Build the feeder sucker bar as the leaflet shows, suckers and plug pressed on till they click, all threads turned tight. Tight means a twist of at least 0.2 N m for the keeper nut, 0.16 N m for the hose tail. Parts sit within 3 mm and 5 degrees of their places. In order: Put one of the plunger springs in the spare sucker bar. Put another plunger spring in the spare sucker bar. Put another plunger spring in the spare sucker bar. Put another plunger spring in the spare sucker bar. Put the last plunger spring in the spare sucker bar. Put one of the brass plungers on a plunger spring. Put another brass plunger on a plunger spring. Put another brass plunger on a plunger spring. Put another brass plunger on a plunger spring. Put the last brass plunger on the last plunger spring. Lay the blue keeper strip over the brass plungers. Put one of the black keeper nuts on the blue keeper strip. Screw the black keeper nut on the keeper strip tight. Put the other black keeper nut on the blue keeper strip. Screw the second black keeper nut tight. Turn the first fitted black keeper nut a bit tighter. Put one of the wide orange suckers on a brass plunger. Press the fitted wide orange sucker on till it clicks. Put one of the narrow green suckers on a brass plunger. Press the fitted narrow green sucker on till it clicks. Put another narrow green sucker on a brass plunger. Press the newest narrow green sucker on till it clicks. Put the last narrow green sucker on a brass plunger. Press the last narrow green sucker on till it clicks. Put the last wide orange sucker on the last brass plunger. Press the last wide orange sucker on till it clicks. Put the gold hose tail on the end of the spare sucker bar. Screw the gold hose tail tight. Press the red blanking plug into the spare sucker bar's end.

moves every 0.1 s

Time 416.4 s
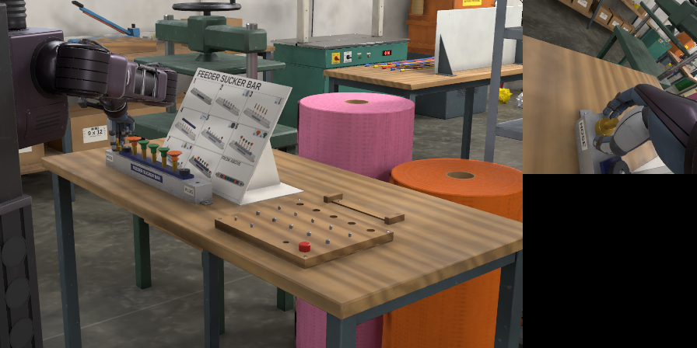C515 R400619762496600500509501600032t513517604i520562605m505562605r491534555l482533550e440566685

R499500499500479502500
R500500500500480502500
R499499500501480502500
R500499500501484502500
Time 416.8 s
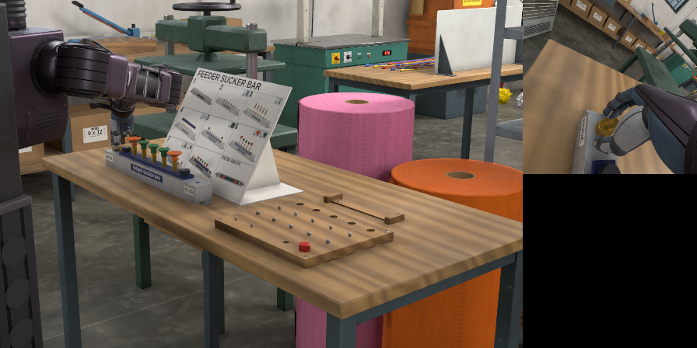C515 R400619762493600498477500597032t513517604i520562605m505562605r491534555l482533550e443567684

hold
R500499499500497500500
hold
R499500499500500500500
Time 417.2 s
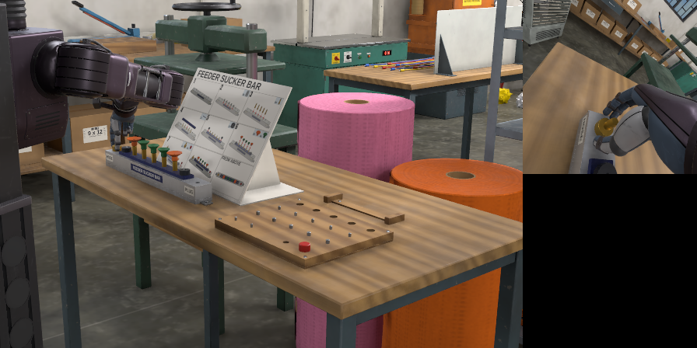C515 R400619762492600498472500596032t513517604i520562605m505562605r491534555l482533550e444567683

hold
hold
R500500498
R500500498499500500500t499504500i500495500m500495500
hold
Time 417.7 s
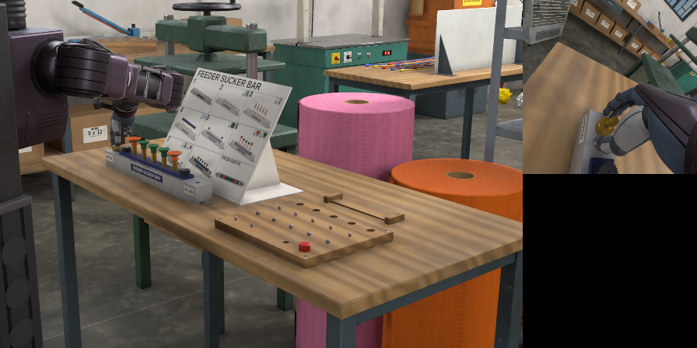C515 R400620762492600497473500596031t513517604i520561605m505561605r491534555l482533550e444567683

Rt500504500i500495500m500495500
Rt500504500i500494500m500495500
Ri500494500m500499500
Rt500503501i500499500m500501500
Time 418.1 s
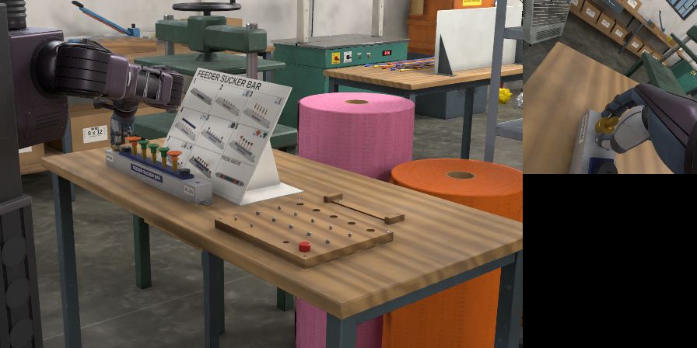C515 R400620762492600497473501596022t513522604i521555606m505557606r491534555l482533550e444567683

Rt501506499i499496499m500496499
Rt502518494i498490496m500489496r500500498l501500499
Rt503523491i498486495m499486494l501500498
Rt502522491i498486495r500500497
Rt502524490i498485495m500486494l501500498
Rr500500498l500500498
Rt502525490i497485495r500500498
Rt502527489i497484495m499485494r500500498l500500498
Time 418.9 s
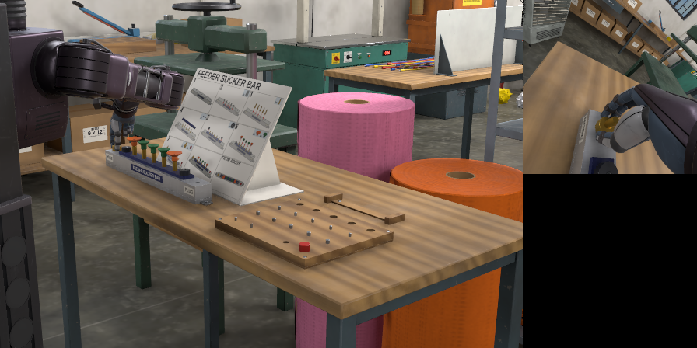C515 R400620762492600497473501596018t513524604i521554605m506555605r491533552l482533546e444567683

R499499499500502500500t503530486i496483493m499483493r500500498
R499499499501505500500t503532485i496482493r500500498l500501498
R499499499501508500500m499482492r500501498
R500499499500509500500r500501498
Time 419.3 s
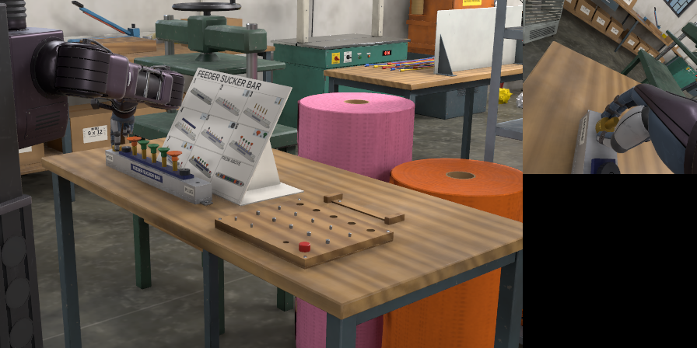C515 R400620762492600498478500598018t512524604i519553605m507556605r492534549l482534544e444568683

R500499499500510500500t505532485l500501499
R500499499500510500500
R501499499500510499500e498496502
R501500499500510499500t508532485m497481491r500501499
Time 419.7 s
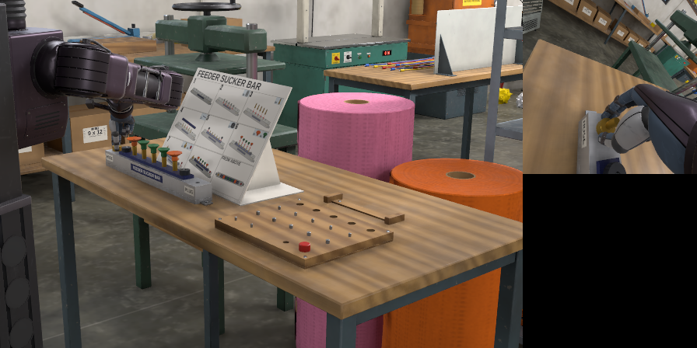C515 R400620762492600499491500600018t509524604i519553605m507556606r492534548l481535543e443567683

R501500499500510500500
R501500499500510500500t510533484r500501499
R501500499500508500500
hold
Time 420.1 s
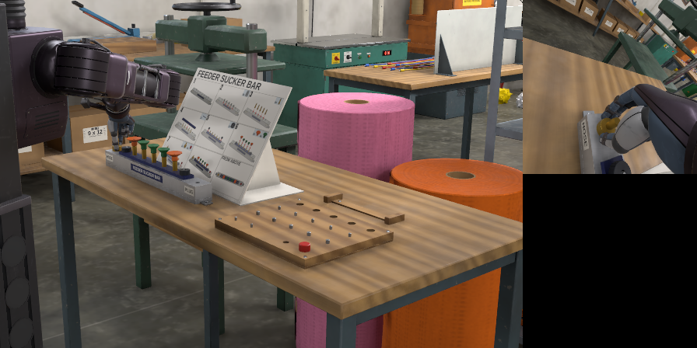C515 R399620762492600500504500600017t507524604i519553605m506556606r492535547l481535543e442567684

hold
Rt514532484r500501500
hold
Rt511525490i499487495m498485493
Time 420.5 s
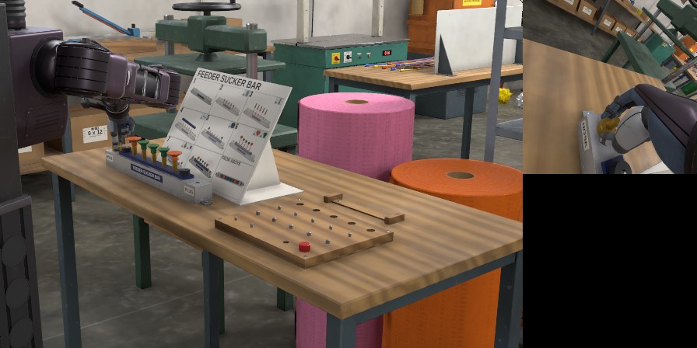C515 R399620762491600501504500600017t508525603i519553605m506556606r492536547l481535543e442567684

Rt503509498i500495499m499494498
Rt499499500i499501500m500501500r500499500
Rt499497500i499504500m501503500
Rt500495500i499505500m501505500
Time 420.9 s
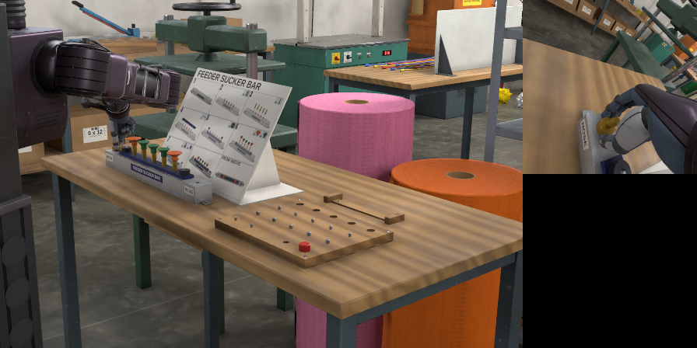C515 R400620762492600500505500600023t507522604i520556606m506559606r492535547l481535543e442567684

Rt503493500i499508499m500507499r500500501l501498502
Rt504494501i499508500m499503500r500499505l500499502
Rt504497501i500504500l500499505
R499497500i501500500l500499504
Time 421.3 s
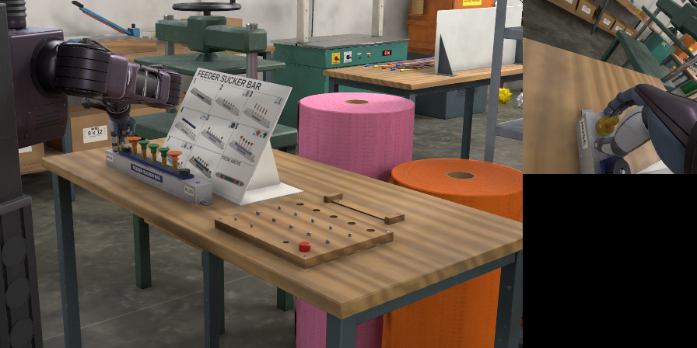C515 R400620762492600500505500600034t511516604i519563605m505563606r492534552l482534547e442567684

R499487499t502501500m500499500r500500502l500500503
R500474498t502503500r500500504l501499503
R506461492499501500500t501502500i500498500m500498500r500500502l500500501
R513456483499502499500r500500502l501500501e525474494
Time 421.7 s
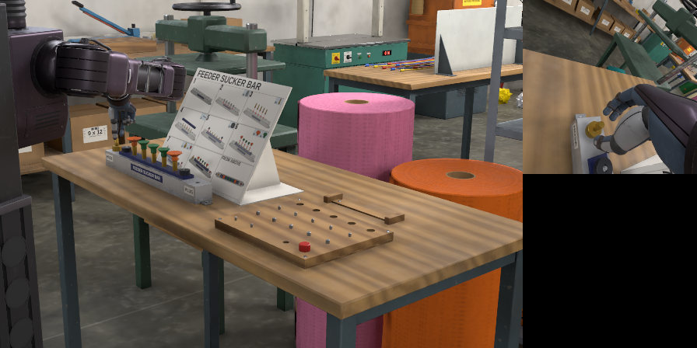C515 R402608760492600500506501600031t513518605i520561605m505561606r492534555l482533550e445563684

R523463471500503499500i500499500e537479485
R532477461500503499500e545488475
R537490455499503500500e548494468
R538498453499504500500
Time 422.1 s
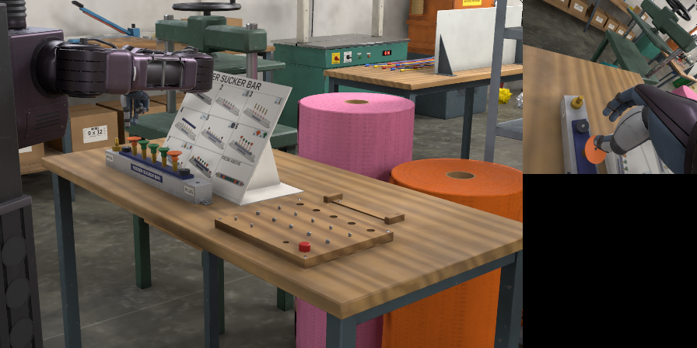C515 R413600748493600501510500600030t513518605i520560605m505560606r492534555l482533550e462557675

R538502452499504499500
R537503453499504499500e539491459
R537504453499504499500e535486458
R538504453499505499500
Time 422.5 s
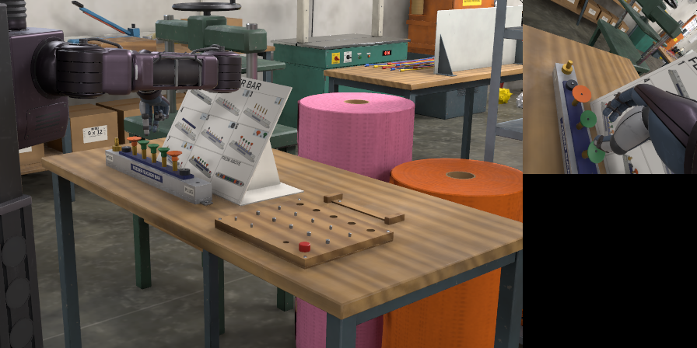C515 R430601727494600501516500599030t513518605i520561605m505560606r492534555l483533550e478554659

R537504453499505500500
R537504453499505500500
R536505453499505499500
R537504452499505499500e518496440
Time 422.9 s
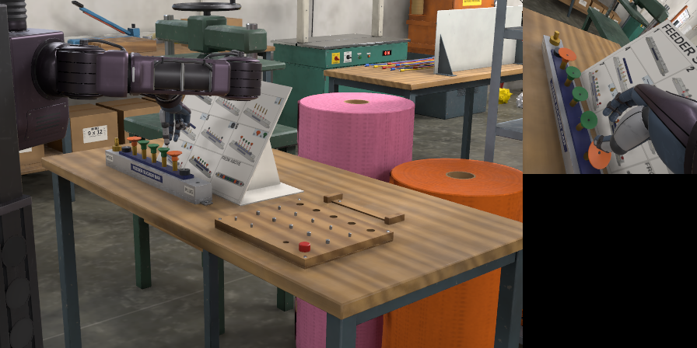C515 R445603708495600501523500597030t513518605i520561605m505560606r492534555l483533550e488554638

R537503453499505499500
R536503454499505499500
R535504453499505499500
R535503453499505499500
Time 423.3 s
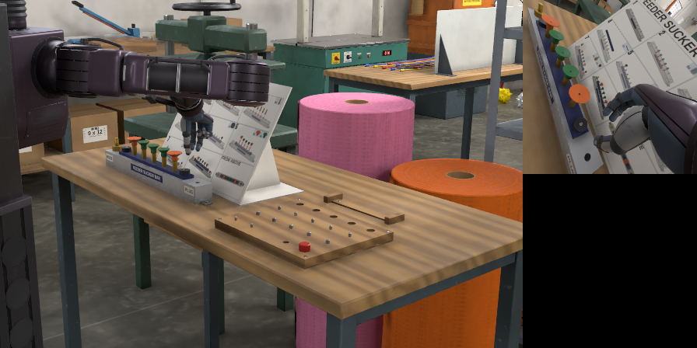C515 R460604689496600501530500595030t513518605i520561605m505560606r492534555l483533550e492553613

R535503452499505499500
R534503451499506499500
R532503451499506499500
R531503451499505499500
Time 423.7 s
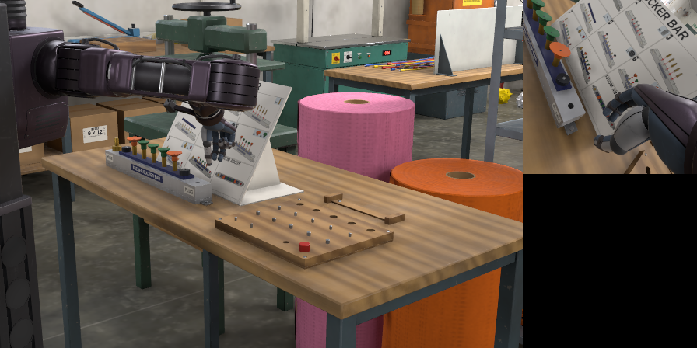C515 R474605669497600501537501593030t513518605i520561605m505560606r492534555l483533550e487549586

R531503451499505499500
R531503450499505499500
R530503450499505499500e467488455
R530503449500505499500e465486459
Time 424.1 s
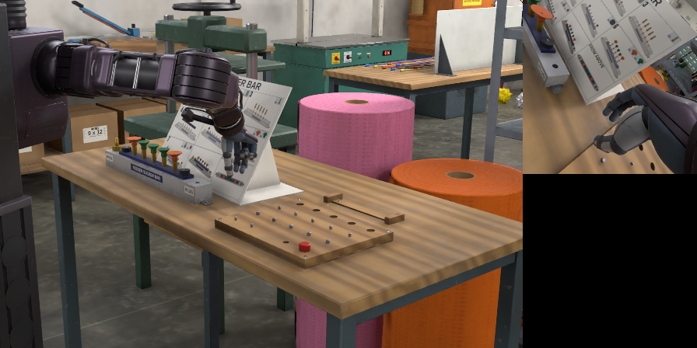C515 R485606651498600500543501590030t513518605i520561605m505560606r492534555l483533550e475544565

R529503449500504499500e466487466
R529503449499504499500
R529503449499504499500
R528503449499504499500
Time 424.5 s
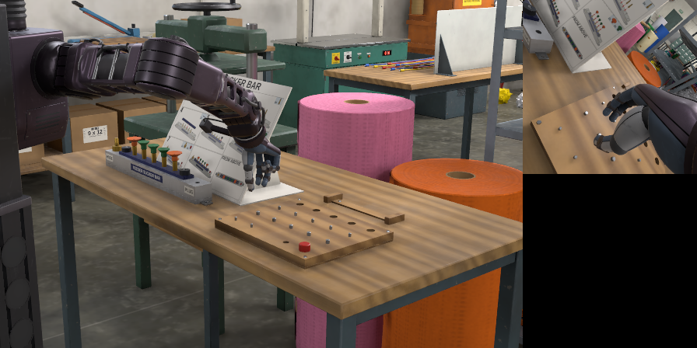C515 R499608628499600500549500587030t513518605i520561605m505560606r492534555l483533550e462538554

R528504449499504499500e479490486
R528504449499503499500e481503486
R527504449500502500500e483514487
R527505449500501500500e484520488
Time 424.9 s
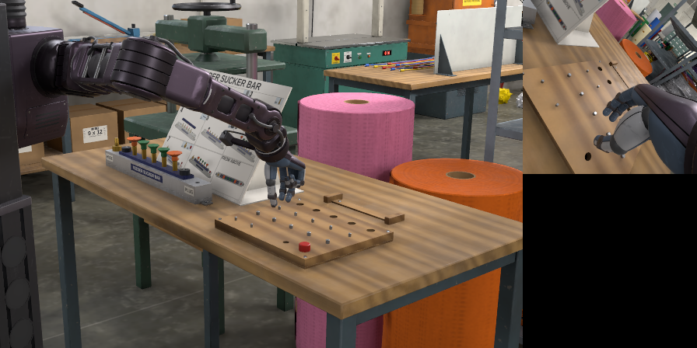C515 R510610606499600500552500585030t513518605i520561605m505560606r492534555l483533550e454537548

R526511451e490527492
R525516455499500499500e497529496
R518521468
R510522483
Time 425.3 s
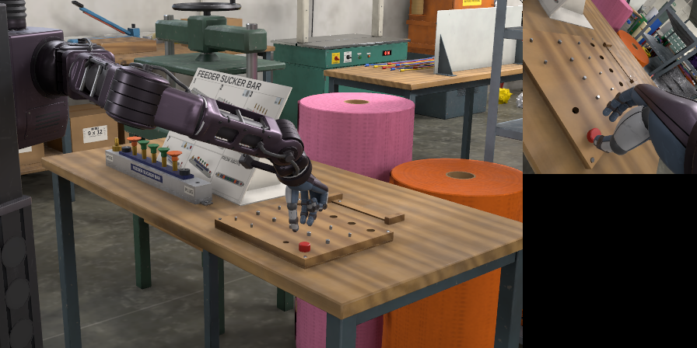C515 R519617590500600500553500585030t513518605i520561605m505560606r492534555l483533550e451548546

R503515494
hold
hold
hold
R500499502
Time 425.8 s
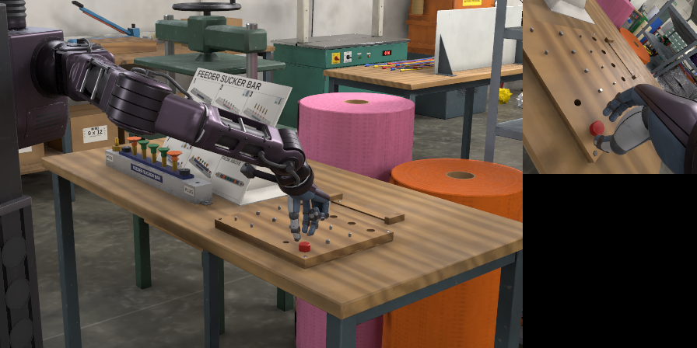C515 R520619589500600500553500585030t513518605i520561605m505560606r492534555l483533550e452550546

hold
hold
R500499503
hold
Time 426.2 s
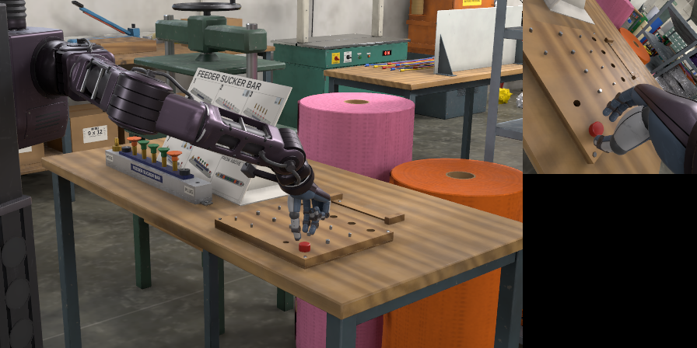C515 R520619589500600500553500585030t513518605i520561605m505560606r492534555l483533550e452550546

R500499503
hold
hold
R500501501
R500504502
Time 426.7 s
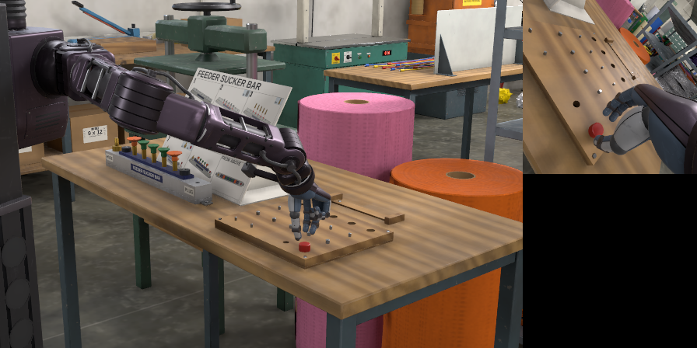C515 R520619590500600499553500585030t513518605i520561605m505560606r492534555l483533550e453550547

R501508502
R501511502
R501513502
R500511502
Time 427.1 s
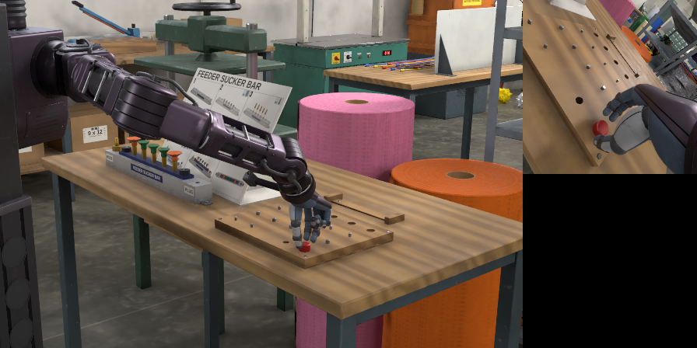C515 R521624590500600500553500585030t513518605i520561605m505560606r492534555l483533550e454552547

R499508502
hold
hold
R500499501
Rt500505500i500495500m500494500
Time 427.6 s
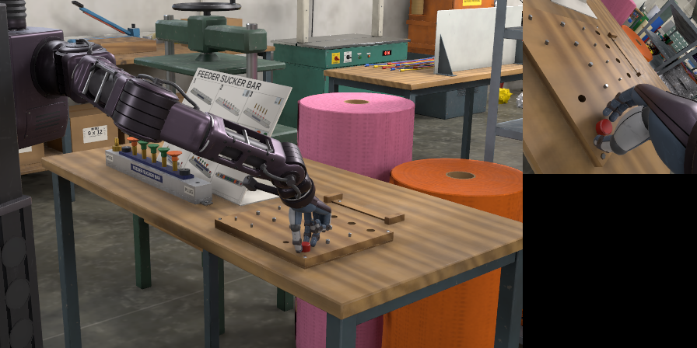C515 R521626590500600499553500585030t513518605i520560605m505560606r492534555l483533550e454553548

hold
Rt500505500i500495500m500494500
Rt500505500i500495500m500494500
Ri500495500m500494500
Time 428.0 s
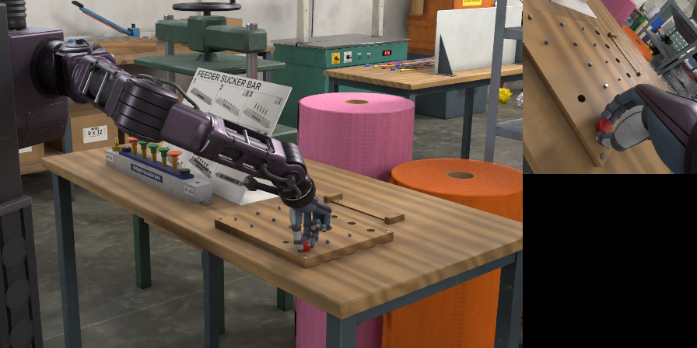C515 R521626590500600500553500585018t513523605i520554605m505553606r492534555l483533550e454553548

Rt500499500i500495500m500499499
Rt500503499i500499500m500497499
Rt501509498i499498499m500496498r500500499
Rt501512497m500495498r500500497l500500498
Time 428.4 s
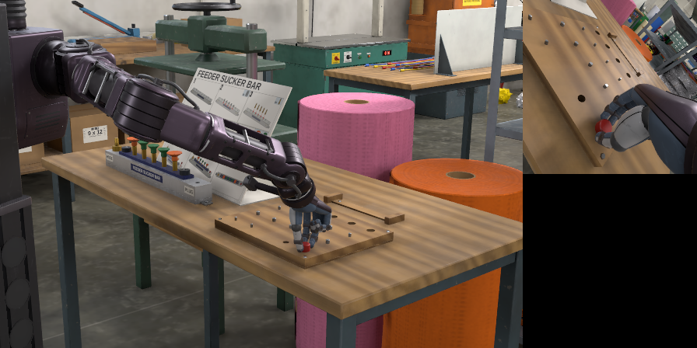C515 R521626590500600499553500585016t513523605i520553605m506552606r492534555l483533550e454553548

Rt501509498
Rl500500498
Rt500507498i500497499r500500498l500500498
Rr500500498
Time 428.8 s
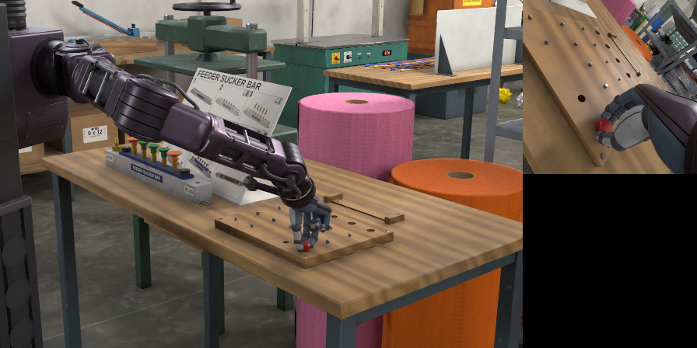C515 R521626590500600499553500585016t513524605i520553605m506552606r492534552l482533547e454553548

hold
Rr500501498l500501498
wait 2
R499500501
hold
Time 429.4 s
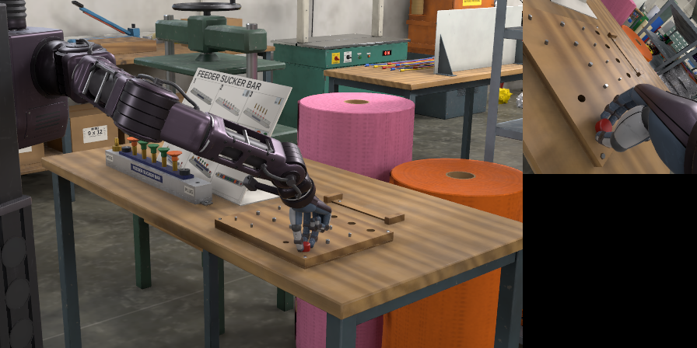C515 R521626590500600499553500585016t513524604i520552605m506552606r492535550l482534545e454553548

hold
hold
R499487501
R498476504
